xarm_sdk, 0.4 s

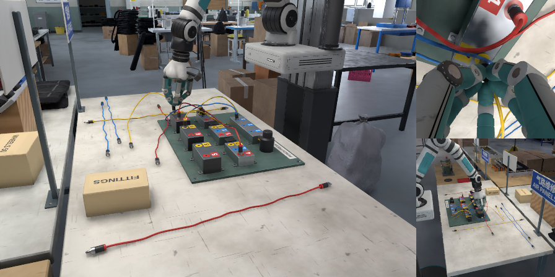R 547 122 102, 15 -7 -99, 88 -44 17, 6, tips 0 -12 147, 12 -4 147, 7 8 146, -6 9 146, -12 -4 148. Base. Camera 818 1245 437, -31 -87 -39, -94 34 0
arm.set_servo_cartesian([547.5, 121.9, 102.3, 170.3, -0.2, 63.2])
arm.set_gripper_position(33)
arm.move_thumb(0.0, -11.8, 147.0)
arm.move_index(11.8, -3.9, 147.2)
arm.move_middle(6.7, 8.4, 146.4)
arm.move_ring(-6.1, 8.7, 146.3)
arm.move_little(-11.6, -3.9, 147.7)
base.move(0.0, 0.0, 0.0)

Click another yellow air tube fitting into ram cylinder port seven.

arm.set_servo_cartesian([544.5, 121.8, 92.6, 171.7, -0.1, 63.2])
arm.set_gripper_position(0)
arm.move_thumb(0.0, -10.2, 146.9)
arm.move_index(10.0, -3.0, 146.3)
arm.move_middle(-2.9, 6.4, 142.7)
arm.move_ring(3.4, 3.2, 140.9)
arm.move_little(-10.0, -3.8, 147.0)
base.move(0.0, 0.2, 0.0)
